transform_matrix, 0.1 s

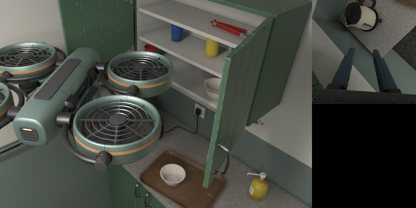R 444 -25 472, 46 -22 -86, -87 7 -48, 38. Camera -838 -437 1320, 81 12 -57, 16 -99 2
matrix: -0.166 -0.872 0.460 0.444 -0.974 0.070 -0.217 -0.025 0.157 -0.484 -0.861 0.472; gripper: 0.038

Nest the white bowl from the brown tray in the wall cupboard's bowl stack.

matrix: 0.045 -0.822 0.568 0.460 -0.926 -0.247 -0.284 -0.039 0.374 -0.513 -0.772 0.467
